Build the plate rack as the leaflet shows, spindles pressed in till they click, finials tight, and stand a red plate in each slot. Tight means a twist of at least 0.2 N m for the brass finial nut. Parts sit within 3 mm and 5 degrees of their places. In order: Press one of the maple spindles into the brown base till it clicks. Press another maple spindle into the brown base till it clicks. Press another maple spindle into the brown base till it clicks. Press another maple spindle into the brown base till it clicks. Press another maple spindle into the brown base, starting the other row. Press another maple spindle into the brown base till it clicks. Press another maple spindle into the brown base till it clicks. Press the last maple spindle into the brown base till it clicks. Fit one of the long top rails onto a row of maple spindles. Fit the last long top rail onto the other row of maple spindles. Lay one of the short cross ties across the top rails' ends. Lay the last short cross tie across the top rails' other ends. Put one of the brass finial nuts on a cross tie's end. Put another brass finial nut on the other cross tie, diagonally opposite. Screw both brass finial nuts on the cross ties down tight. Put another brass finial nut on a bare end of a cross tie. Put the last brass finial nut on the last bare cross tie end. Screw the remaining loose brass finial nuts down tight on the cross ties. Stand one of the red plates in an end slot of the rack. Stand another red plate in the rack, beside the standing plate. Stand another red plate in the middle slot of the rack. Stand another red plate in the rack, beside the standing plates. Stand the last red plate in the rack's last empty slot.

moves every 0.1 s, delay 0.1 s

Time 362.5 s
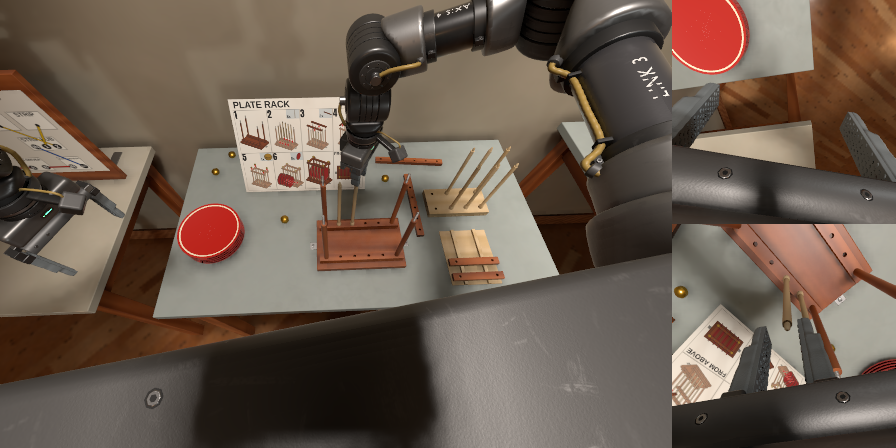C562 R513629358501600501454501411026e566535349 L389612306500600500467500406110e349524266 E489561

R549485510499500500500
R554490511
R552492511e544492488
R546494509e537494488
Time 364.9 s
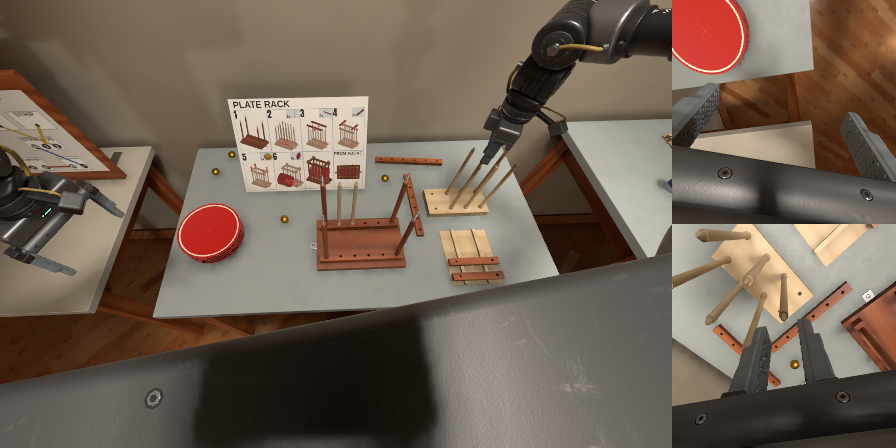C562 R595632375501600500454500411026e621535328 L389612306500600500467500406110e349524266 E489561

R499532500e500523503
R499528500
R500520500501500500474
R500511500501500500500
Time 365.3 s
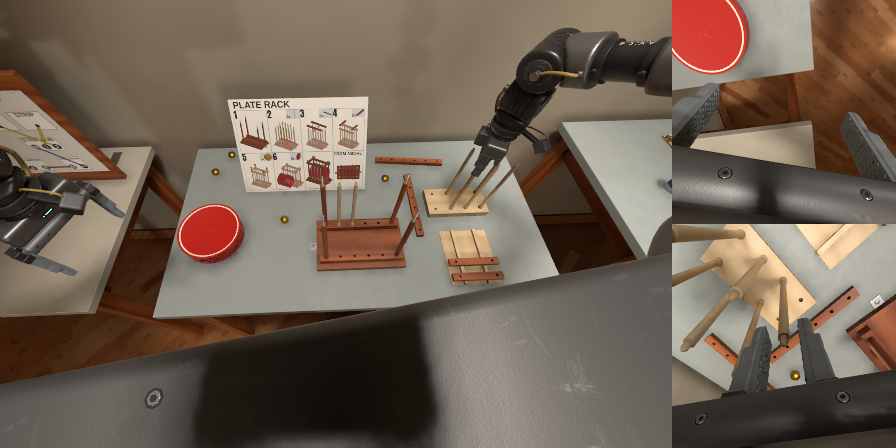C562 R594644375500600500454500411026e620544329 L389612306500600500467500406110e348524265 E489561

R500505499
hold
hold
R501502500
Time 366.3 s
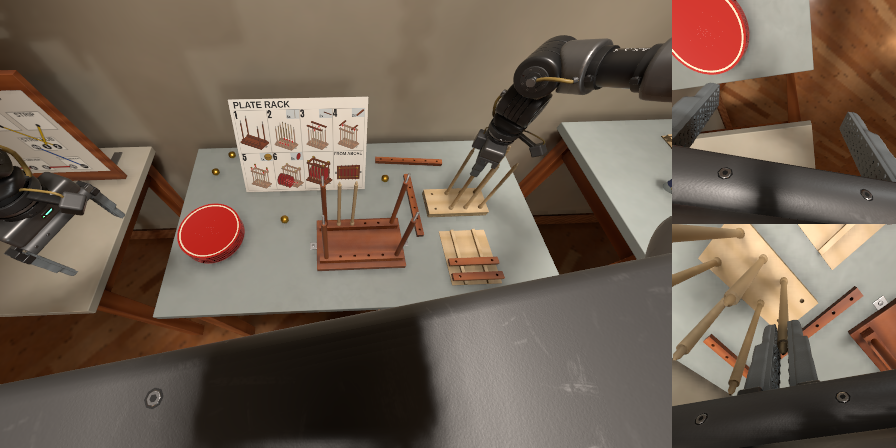C562 R594646376500600500454500411009e620546330 L389612306500600500467500406110e349524266 E489561

R499467499
R494461499
R481468498
R466481497e487487509
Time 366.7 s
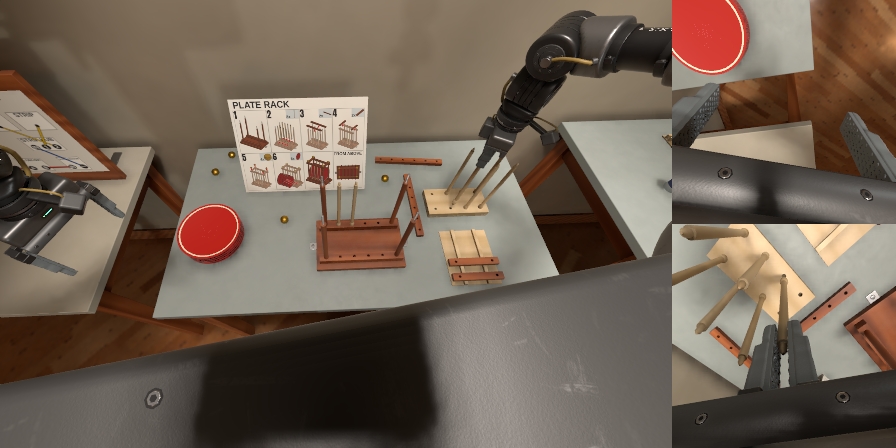C562 R593635375500600501454501411009e622540327 L389612306500600500467500406110e348524265 E489561

R454493496
R448498496
R445500495
R445500495
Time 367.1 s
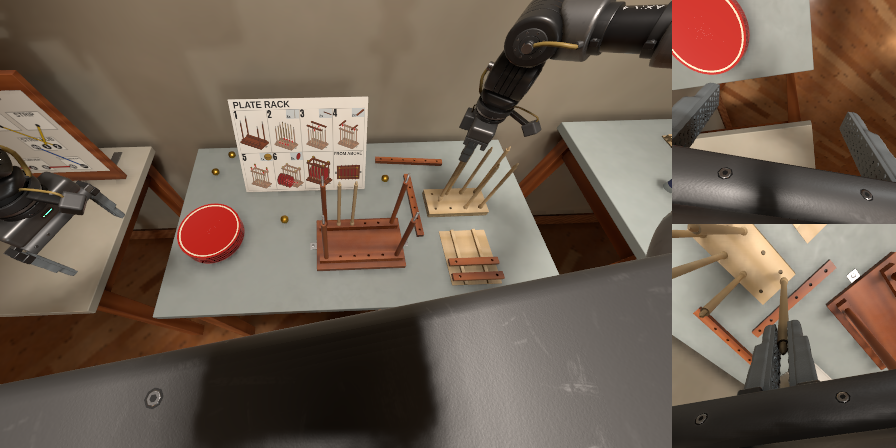C562 R577629374500600500454500411009e615537332 L389612306500600500467500406110e349524265 E489561

R446500494e466500519
R445500494e461498519
R445500492
R446500489
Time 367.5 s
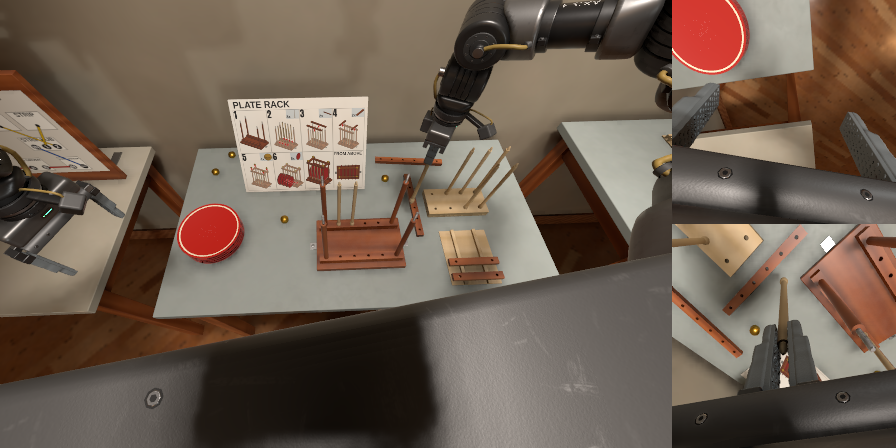C562 R554629372500600500454500411009e600537341 L389612306500600500467500406110e348524266 E489561

R448500484
R451500479
R455502476e466502509
R461505478e468502507
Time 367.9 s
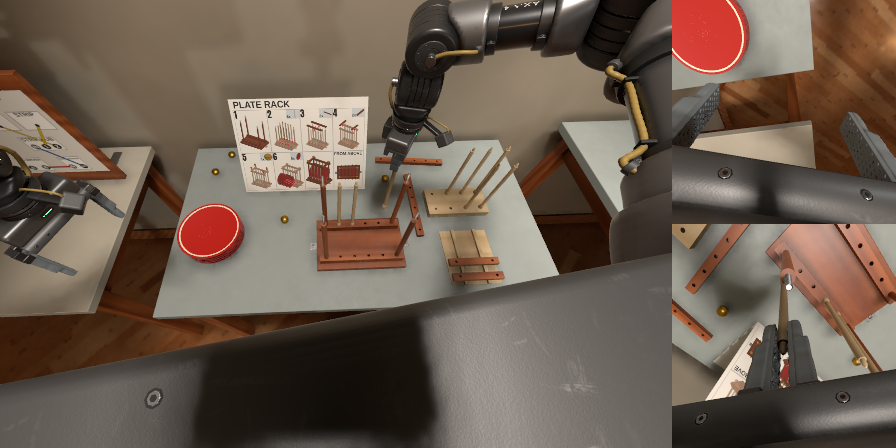C562 R533630365500600500454500411009e585538346 L389612306500600500467500406110e349524265 E489561

R474511485
R488515493
R497511498
hold
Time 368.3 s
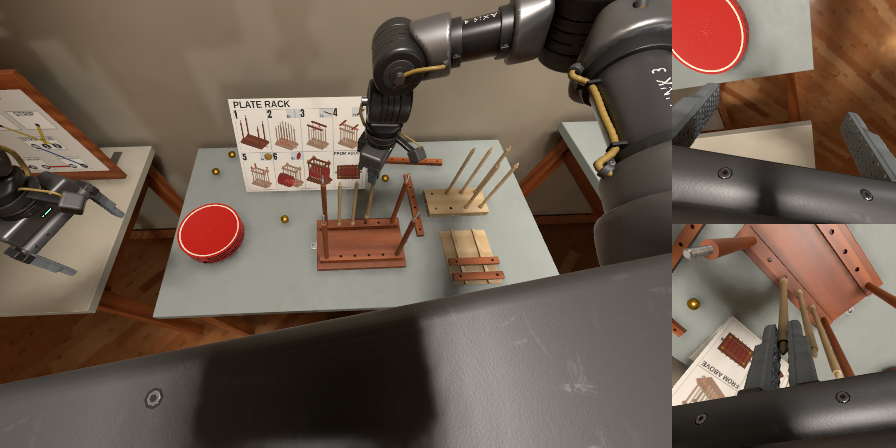C562 R522633359500600500454500411009e576540348 L389612306500600500467500406110e349524266 E489561

hold
hold
hold
hold
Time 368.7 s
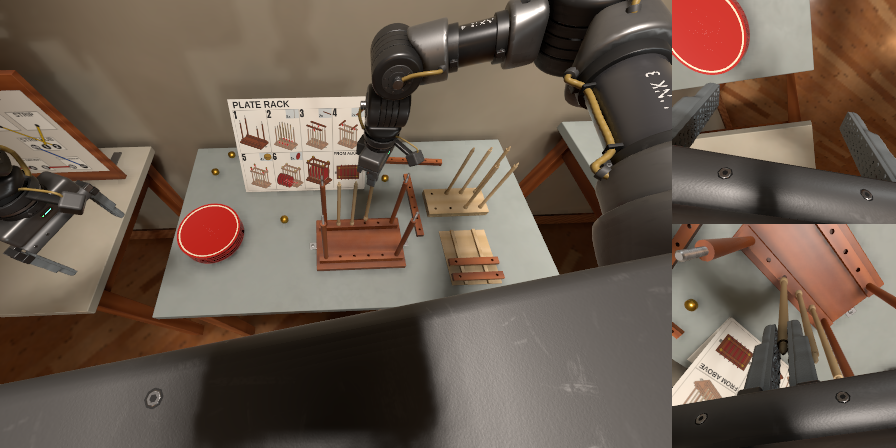C562 R521634359500600500454500411009e575541348 L389612306500600500467500406110e348524265 E489561

R500503500
R501506499
R501509499
R501511499
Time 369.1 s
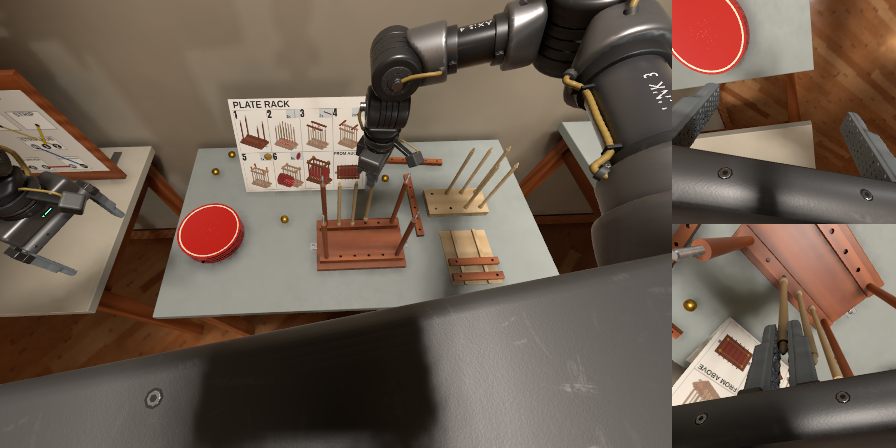C562 R521636359500600500454500411009e575542348 L389612306500600500467500406110e349524265 E489561

R500513500
R500513500
R500513500
R500511500
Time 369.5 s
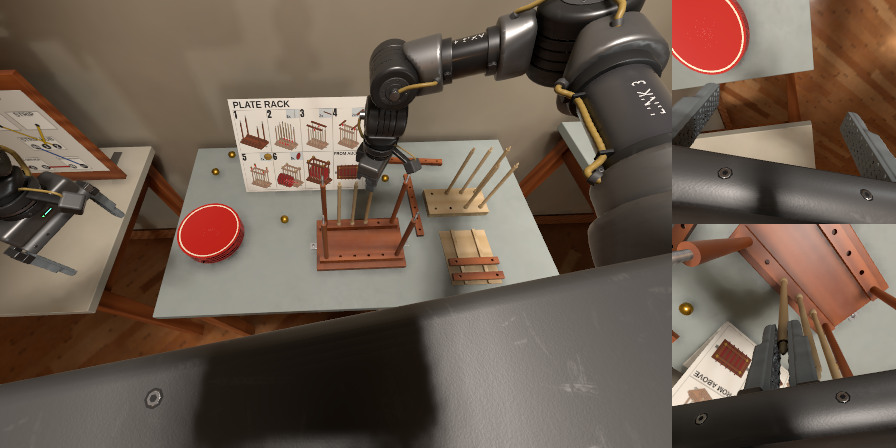C562 R521641359500600500454500411009e575545349 L389612306500600500467500406110e349524265 E489561

hold
hold
R500502500
R501496500
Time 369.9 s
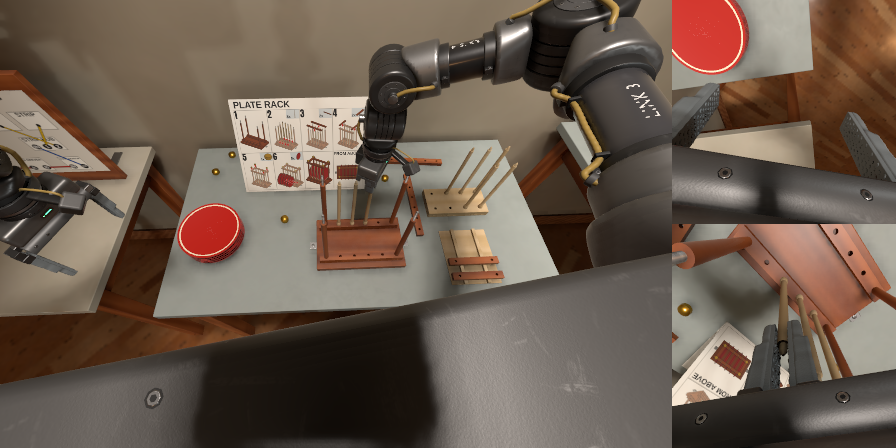C562 R521642359500600501454501411009e575546350 L389612307500600500467500406110e348524266 E489561

R501495500
hold
hold
R500495500
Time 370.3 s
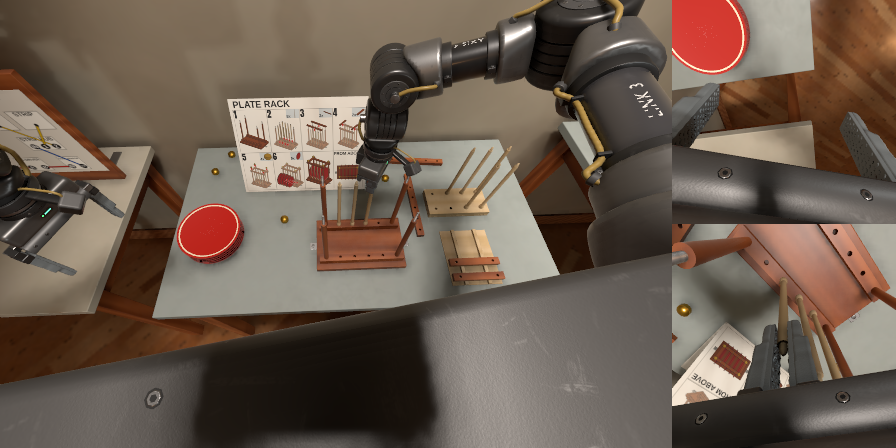C562 R521641358500600500454500411009e575546348 L389612306500600500467500406110e349524265 E489561

hold
R500495500500500500517
hold
hold
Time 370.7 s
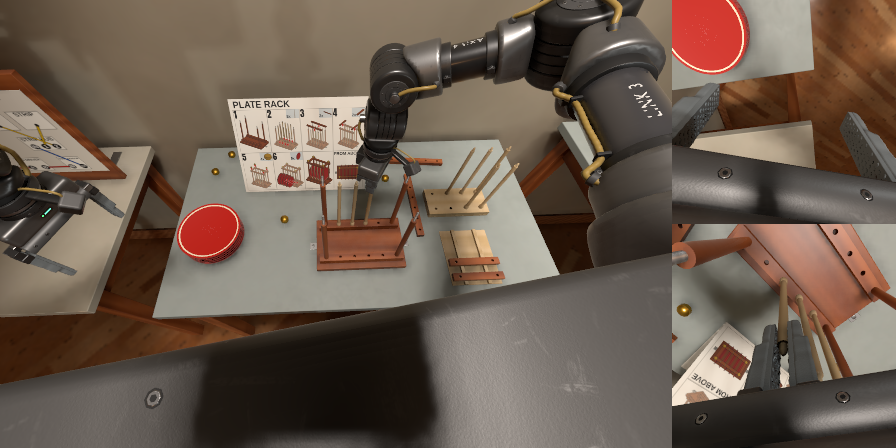C562 R521641358500600500454500411009e575546348 L389612306500600500467500406110e349524265 E489561

hold
hold
hold
R500495500
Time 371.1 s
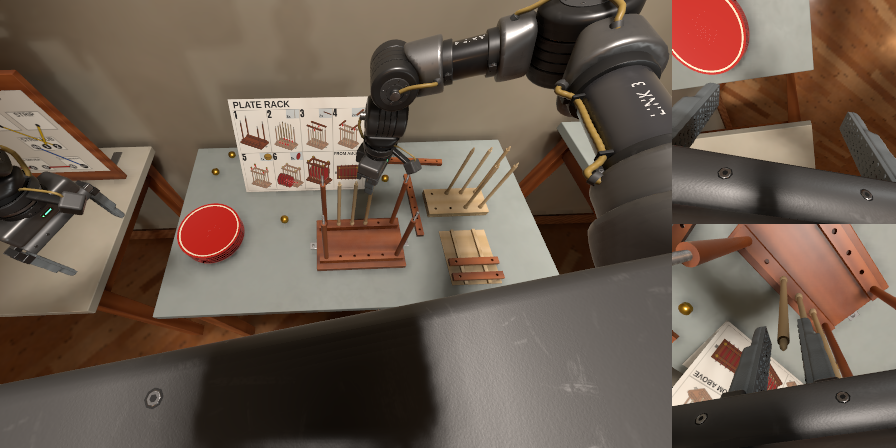C562 R521640359500600500454500411026e575545349 L389612307500600500467500406110e349524266 E489561

R500483500
R504470501e505475498
R510461503e508461495
R522462509e517462492
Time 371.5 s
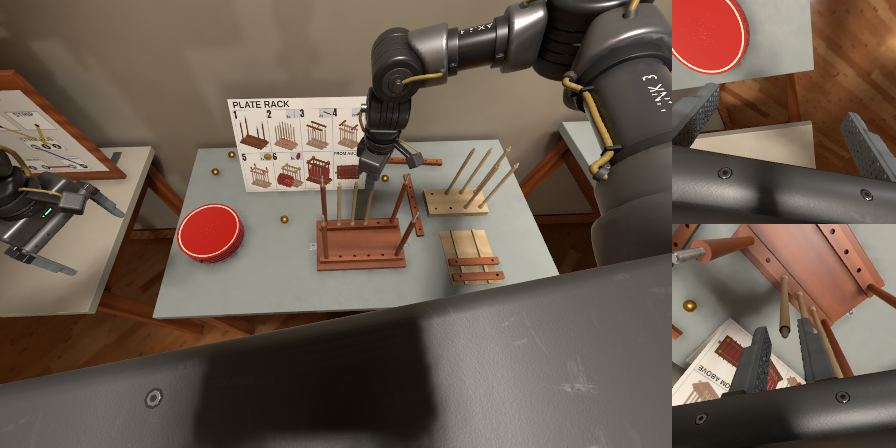C562 R522634359500600500454500411026e576541348 L389612306500600500467500406110e349524265 E489561

R538472515e530475489
R542483518
R536491515
R530496513
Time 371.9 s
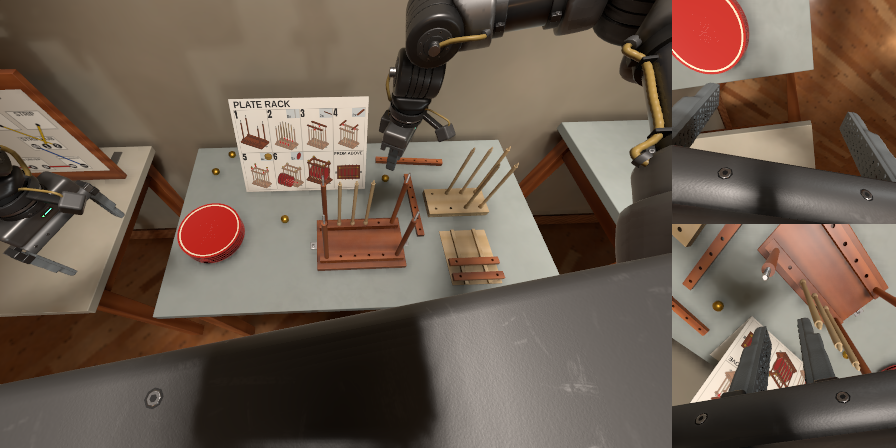C562 R534622364499600500454500411026e587529345 L389612307500600500467500406110e349524266 E489561

R527501512
R532504514500500499500
R542507518
R551509522e525504490
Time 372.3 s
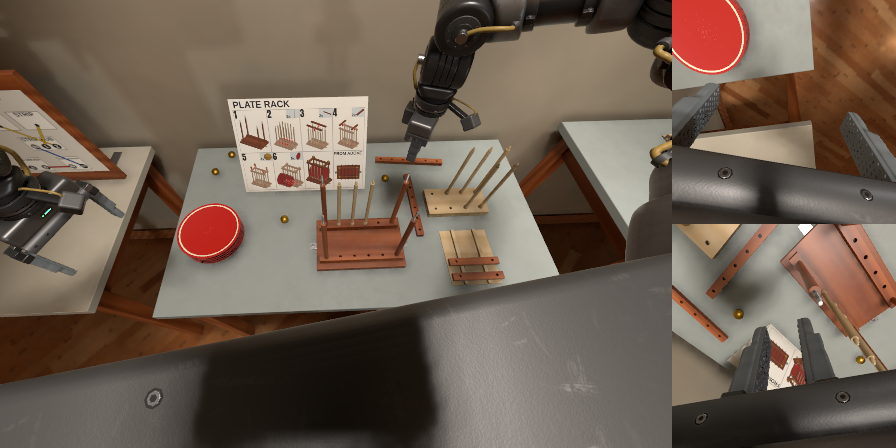C562 R547621370500600500454500411026e596529342 L389612306500600500467500406110e349524265 E489561

R555510524
R555509524
R553509522
R552509522
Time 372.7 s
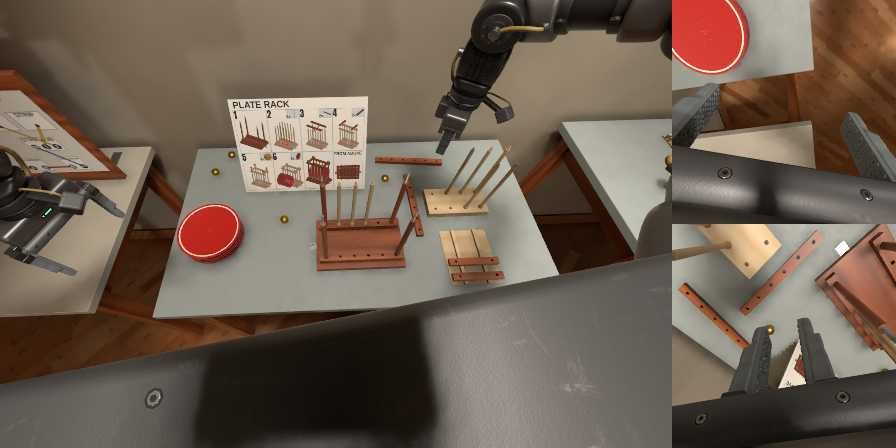C562 R567625379500600500454500411026e605532337 L389612306500600500467500406110e348524265 E489561

R551509522
R546508520
R534506515
R520504509
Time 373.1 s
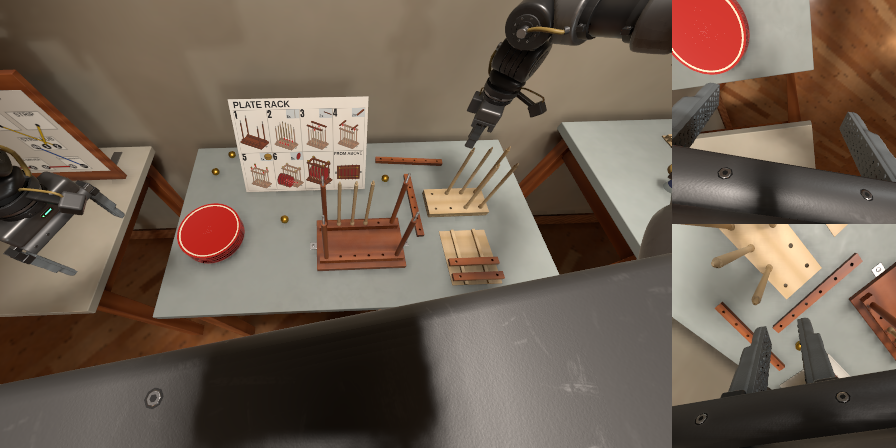C562 R589629388500600500454500411026e610536336 L389612306500600500467500406110e349524265 E489561

R508501504
hold
hold
hold
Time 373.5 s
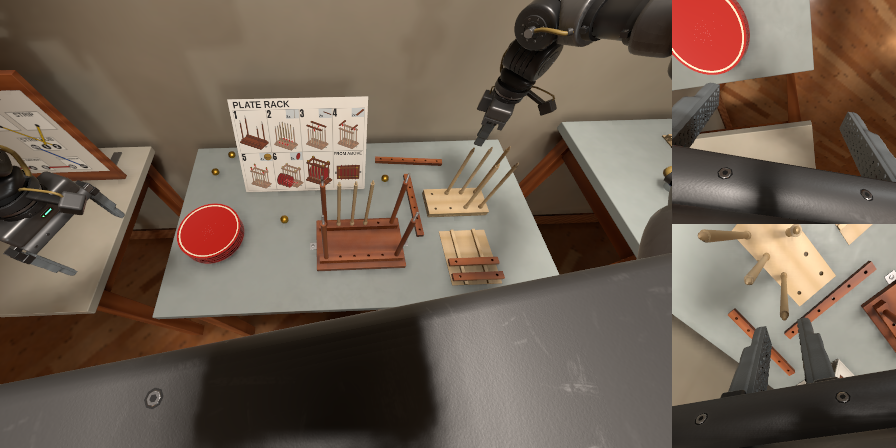C562 R594630390500600500454500411026e610537336 L389612306500600500467500406110e348524265 E489561

R500509500
R500520500
R499529500e499523503
R499532500e497524503
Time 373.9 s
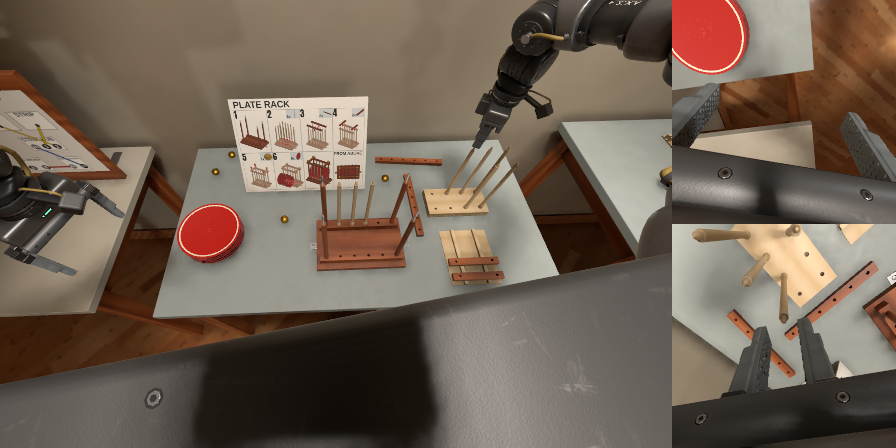C562 R594634390500600500454500411026e610539336 L389612306500600500467500406110e348524266 E489561

R500528500
R500520500500500500474
R500510500
R500505499
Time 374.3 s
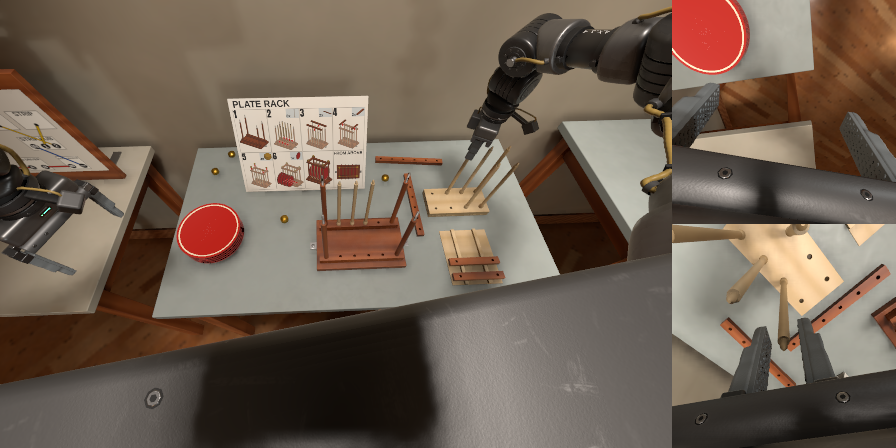C562 R594644390500600500454500411022e608547337 L389611306500600500467500406110e348524265 E489561

hold
hold
hold
hold
hold
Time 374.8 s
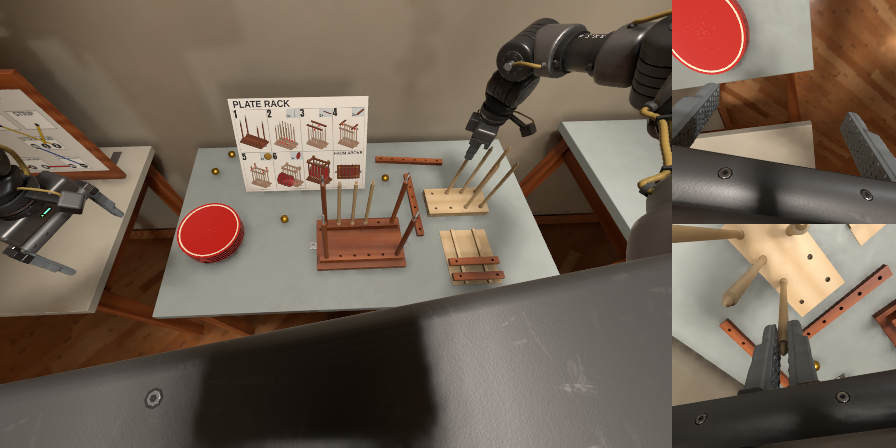C562 R594645390500600500454500411009e608547338 L389611306500600500467500406110e349524265 E489561

R501490500
R500478500
R498465499
R493460497
R480469491
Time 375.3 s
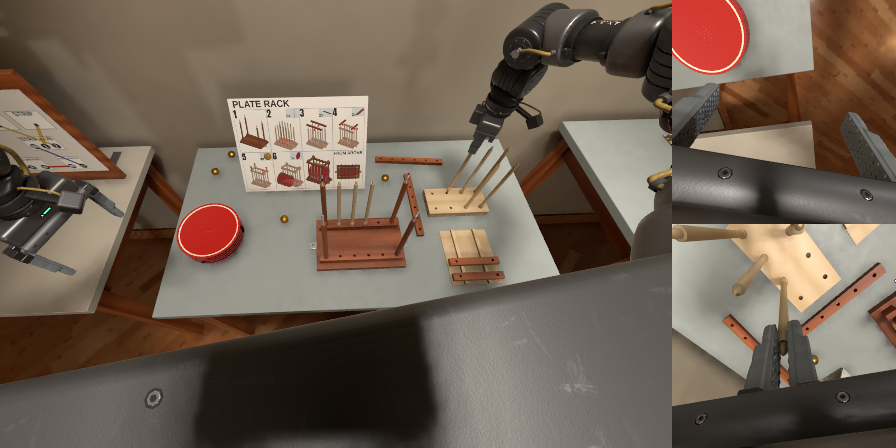C562 R593638390500600500454500411009e609543336 L389611306500600500467500406110e348524265 E489561

R465483486
R454495482e492492504
R448498481
R447500479
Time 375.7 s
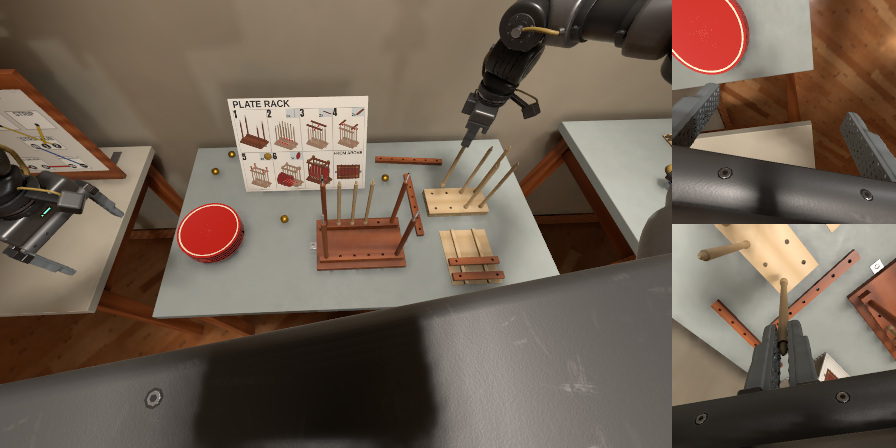C562 R581629385500600500454500411009e609537336 L389612306500600500467500406110e348524266 E489561

R446501478
R446500479
R446500479
R447500479e471497512
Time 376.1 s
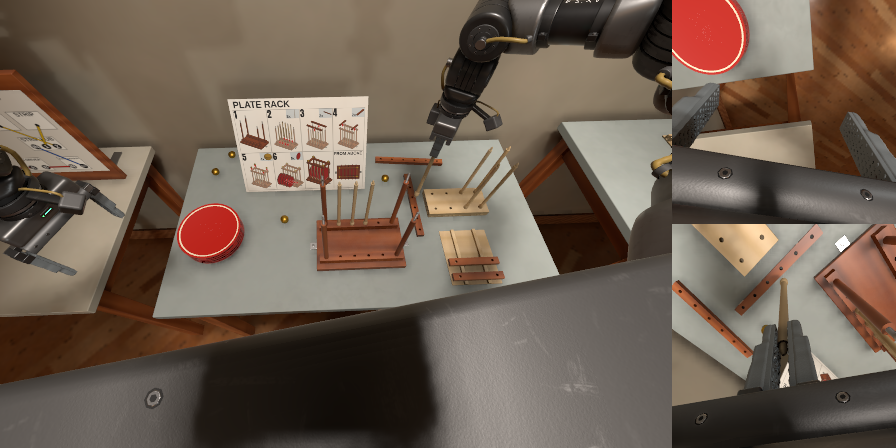C562 R559629377500600500454500411009e601538340 L389612306500600500467500406110e348524266 E489561

R448500479e465490512
R455499477e470489509
R465500475
R479502477
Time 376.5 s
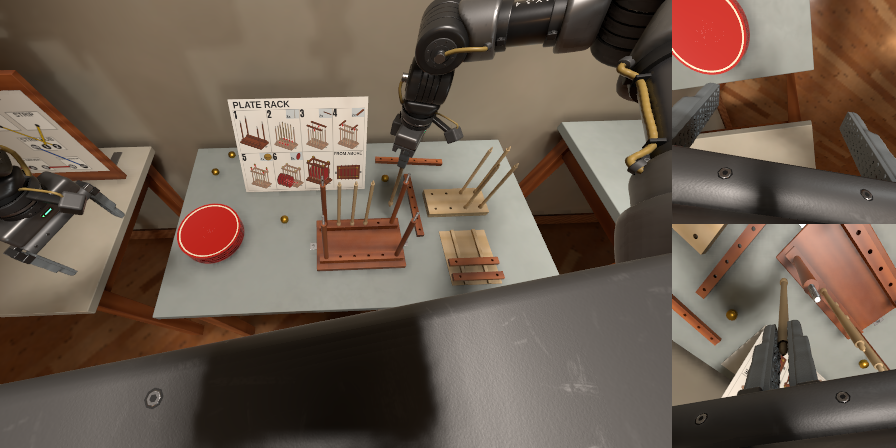C562 R538629368500600500454500411009e589535345 L389612306500600500467500406110e349524265 E489561

R489504481
R496511488
R498516493
R499513496
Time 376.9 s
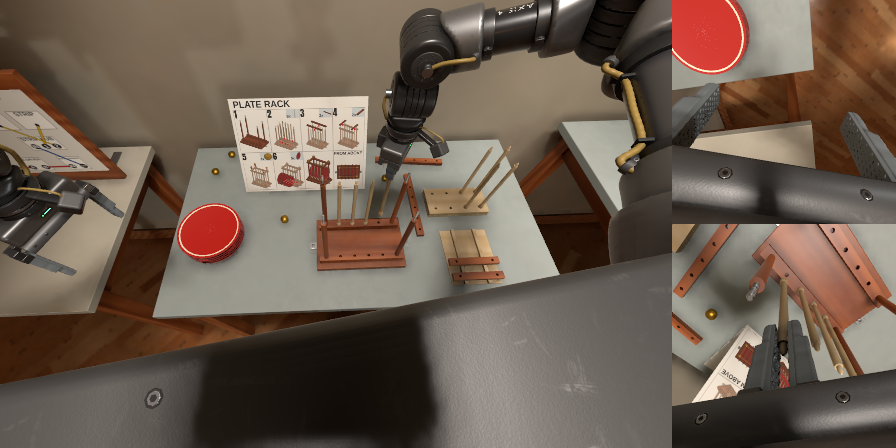C562 R532631360500600500454500411009e585537346 L389612306500600500467500406110e348524266 E489561

hold
hold
hold
hold
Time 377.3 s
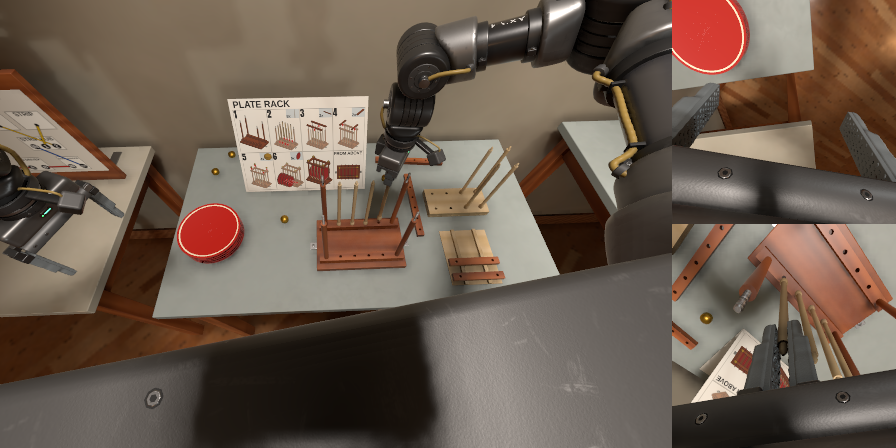C562 R532635359500600500454500411009e585539346 L389612306500600500467500406110e349524265 E489561

R501502500
R501505500
R501509499
R501511499
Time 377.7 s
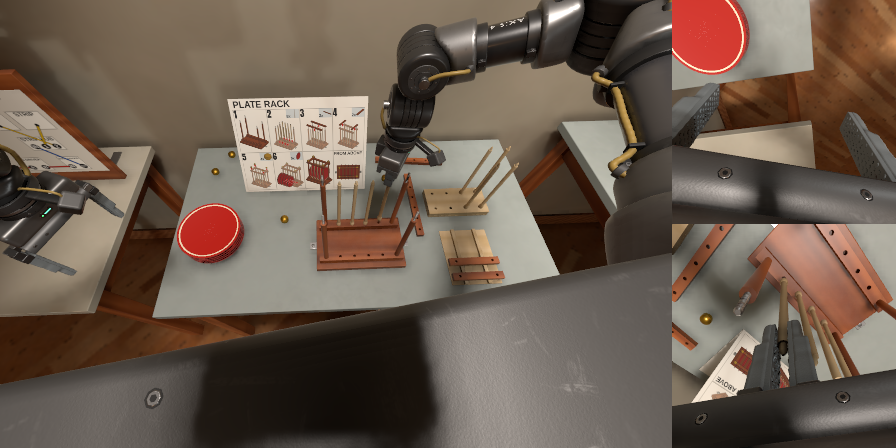C562 R532635359500600500454500411009e585540346 L389612306500600500467500406110e348524265 E489561

R501512500
R500513500
R500513500
R500511500
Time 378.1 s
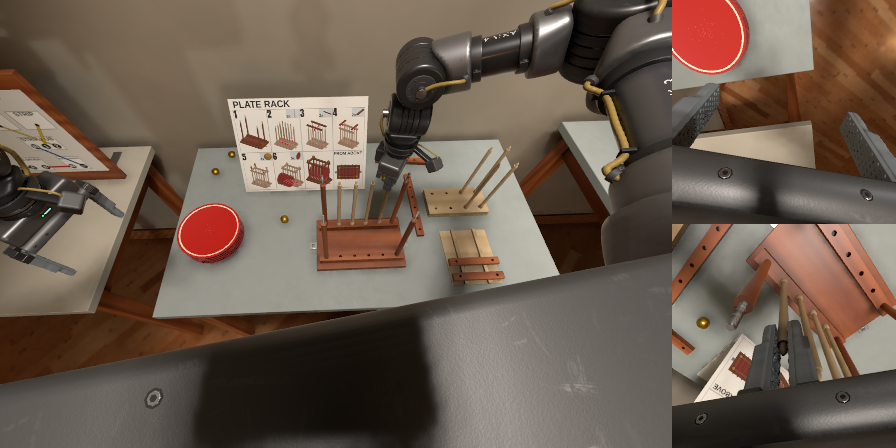C562 R532640359500600500454500411009e584543347 L389612306500600500467500406110e349524265 E489561

R501508500
R501507500
R501502500
R501496500
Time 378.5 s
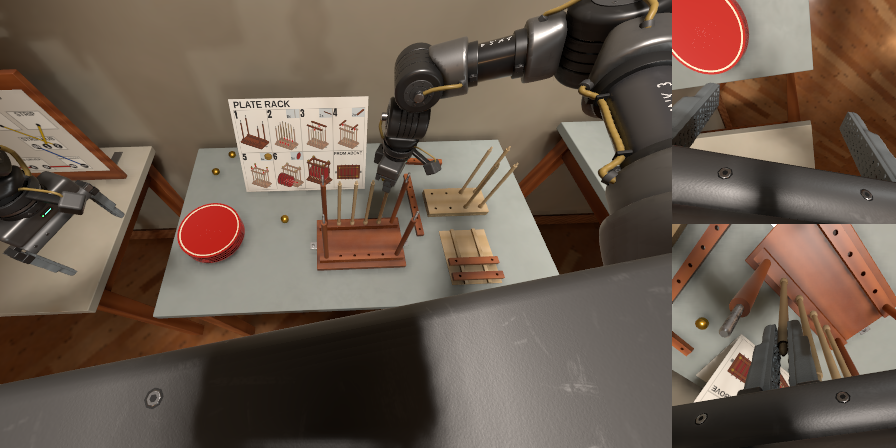C562 R532641360500600500454500411009e584544348 L389612307500600500467500406110e349524266 E489561

R501495500
hold
hold
R501495500500500500517
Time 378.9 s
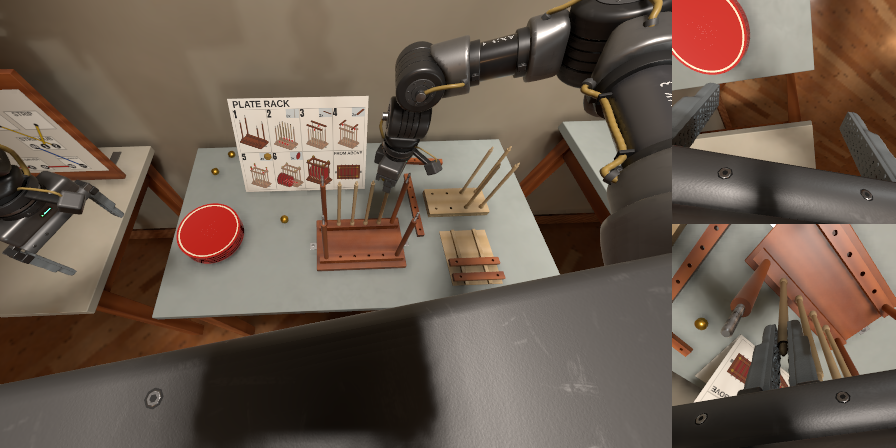C562 R532641358500600500454500411009e585544346 L389612306500600500467500406110e349524265 E489561

hold
hold
hold
R500498499
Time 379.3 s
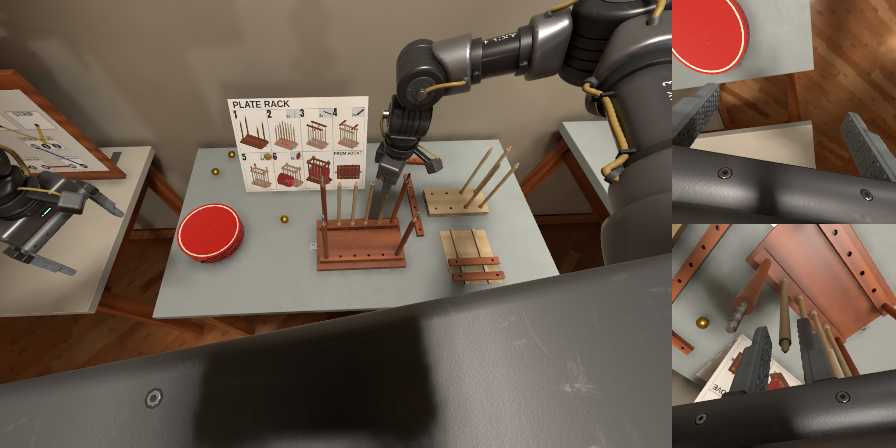C562 R532640359500600500454500411026e585543347 L389612306500600500467500406110e349524265 E489561

R500489500e500489499
R500477500
R501463500
R502455500
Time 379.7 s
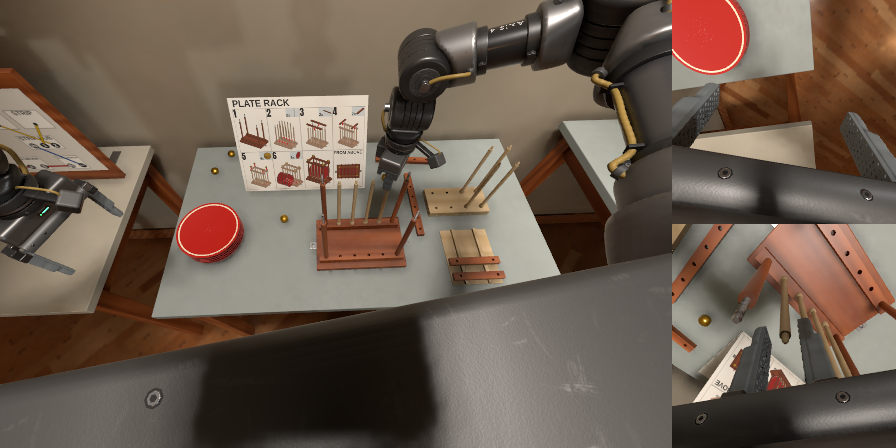C562 R532635359500600500454500411026e585538346 L389611306500600500467500406110e349523265 E489561

R505463500
R510478502e506478495
R520491504e513480493
R527496507
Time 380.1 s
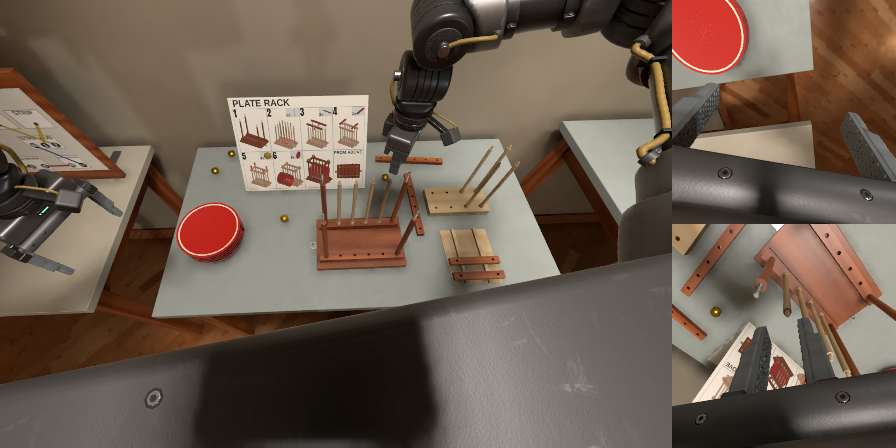C562 R534621359500600500454500411026e588529344 L389611307500600500467500406110e349524266 E489561

R529500506
R528500506
R536502507
R546504510
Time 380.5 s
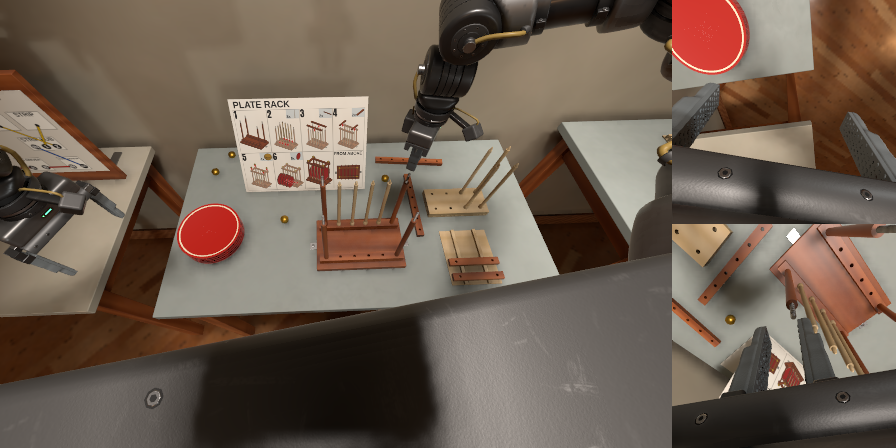C562 R545621362500600500454500411026e597527341 L389612306500600500467500406110e348524265 E489561

R553507512e537504482
R556508512501501500500e535507481
R556509512e533510481
R556509512
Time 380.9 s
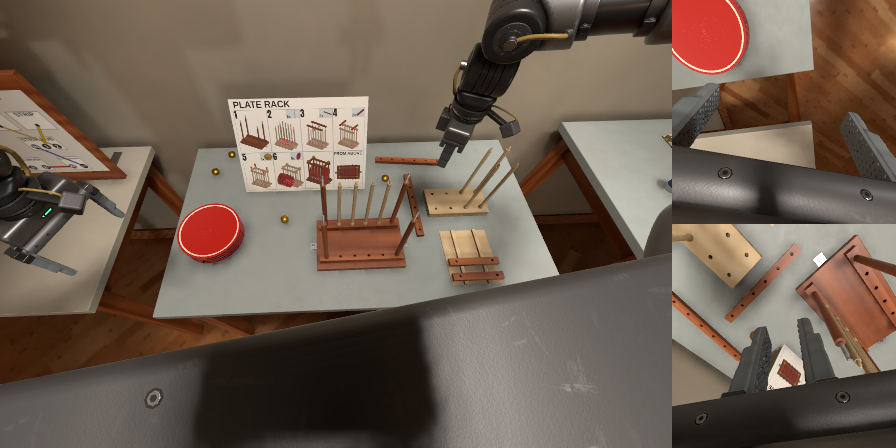C562 R565623366500600500454500411026e611529334 L389612306500600500467500406110e349524265 E489561

R556509512
R555509512
R556509512
R552508511e513503489
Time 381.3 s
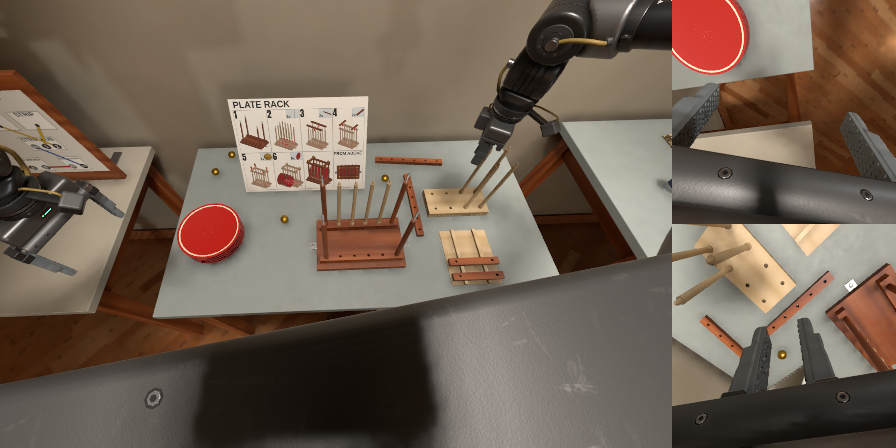C562 R589627371499600500453500412026e622534326 L389612306500600500467500406110e348524265 E489561

R542507508e508502493
R528504506
R514502503
hold
